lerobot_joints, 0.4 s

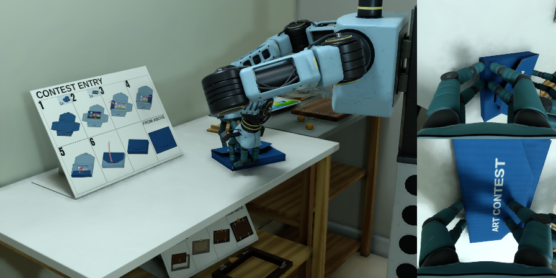R joints 84 29 -107 87 -77 69 92, 446 -79 818, -22 17 -96, -74 61 28, 74, tips 19 -45 131, 19 45 131, -19 45 131, -19 -45 131. L joints 77 37 -109 123 -137 60 61, 393 29 810, 33 -27 -90, 70 -57 43, 7, tips 18 12 130, 19 -11 130, -19 -11 130, -19 10 129. Torso joints 678. Base. Camera -155 1505 1394, 38 -87 -31, -92 -40 -1
{"right_j1.pos": 84.4, "right_j2.pos": 29.4, "right_j3.pos": -106.5, "right_j4.pos": 86.9, "right_j5.pos": -77.1, "right_j6.pos": 69.2, "right_j7.pos": 92.4, "right_grip.pos": 66, "right_thumb_x.pos": 18.8, "right_thumb_y.pos": -45.4, "right_thumb_z.pos": 130.9, "right_index_x.pos": 18.6, "right_index_y.pos": 45.0, "right_index_z.pos": 131.3, "right_middle_x.pos": -18.6, "right_middle_y.pos": 44.8, "right_middle_z.pos": 130.9, "right_ring_x.pos": -18.6, "right_ring_y.pos": -45.4, "right_ring_z.pos": 131.0, "left_j1.pos": 77.0, "left_j2.pos": 36.9, "left_j3.pos": -108.8, "left_j4.pos": 122.6, "left_j5.pos": -136.8, "left_j6.pos": 59.6, "left_j7.pos": 60.7, "left_grip.pos": 6, "left_thumb_x.pos": 18.1, "left_thumb_y.pos": 12.2, "left_thumb_z.pos": 129.8, "left_index_x.pos": 18.6, "left_index_y.pos": -10.9, "left_index_z.pos": 129.6, "left_middle_x.pos": -18.6, "left_middle_y.pos": -11.3, "left_middle_z.pos": 130.1, "left_ring_x.pos": -18.6, "left_ring_y.pos": 10.3, "left_ring_z.pos": 128.8, "t1.pos": 678.1, "forward.pos": 0.0, "left.pos": 0.0, "turn_left.pos": 0.0}

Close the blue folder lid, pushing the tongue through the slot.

{"right_j1.pos": 84.6, "right_j2.pos": 29.6, "right_j3.pos": -106.7, "right_j4.pos": 87.8, "right_j5.pos": -77.8, "right_j6.pos": 68.7, "right_j7.pos": 93.1, "right_grip.pos": 67, "right_thumb_x.pos": 18.9, "right_thumb_y.pos": -44.9, "right_thumb_z.pos": 131.1, "right_index_x.pos": 18.6, "right_index_y.pos": 45.4, "right_index_z.pos": 131.4, "right_middle_x.pos": -18.6, "right_middle_y.pos": 44.8, "right_middle_z.pos": 131.7, "right_ring_x.pos": -18.6, "right_ring_y.pos": -45.2, "right_ring_z.pos": 131.2, "left_j1.pos": 76.9, "left_j2.pos": 36.6, "left_j3.pos": -108.8, "left_j4.pos": 122.2, "left_j5.pos": -136.7, "left_j6.pos": 59.5, "left_j7.pos": 60.6, "left_grip.pos": 10, "left_thumb_x.pos": 18.1, "left_thumb_y.pos": 14.7, "left_thumb_z.pos": 130.0, "left_index_x.pos": 18.6, "left_index_y.pos": -14.5, "left_index_z.pos": 130.3, "left_middle_x.pos": -18.6, "left_middle_y.pos": -13.9, "left_middle_z.pos": 130.1, "left_ring_x.pos": -18.6, "left_ring_y.pos": 14.4, "left_ring_z.pos": 130.1, "t1.pos": 677.9, "forward.pos": 0.0, "left.pos": 0.0, "turn_left.pos": 0.0}
